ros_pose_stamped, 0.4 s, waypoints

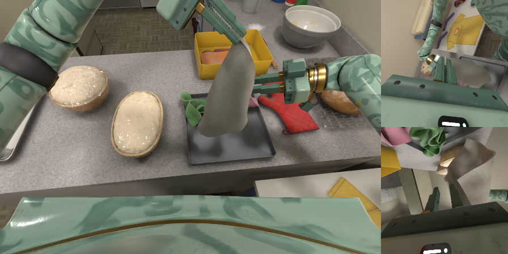R 430 -175 217, 20 91 -37, -98 21 -1, 24. L 371 -75 396, -39 -77 -51, -20 61 -77, 3. Base. Head 0 60. Camera 105 0 549, 50 0 -87, 0 -100 0
right_pose: {position: {x: 0.4303, y: -0.1755, z: 0.2165}, orientation: {x: -0.521, y: 0.643, z: 0.350, w: 0.438}}
right_gripper: {position: 0.0242}
left_pose: {position: {x: 0.3709, y: -0.0746, z: 0.3958}, orientation: {x: 0.003, y: -0.869, z: 0.441, w: 0.223}}
left_gripper: {position: 0.0033}
base: {forward: 0.0000, left: 0.0000, turn_left: 0.000}
head: {pan: 0.002, tilt: 1.049}

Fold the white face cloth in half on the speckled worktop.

left_pose: {position: {x: 0.3709, y: -0.0746, z: 0.3959}, orientation: {x: 0.003, y: -0.869, z: 0.441, w: 0.223}}
left_gripper: {position: 0.0050}
base: {forward: 0.0000, left: -0.0002, turn_left: 0.000}
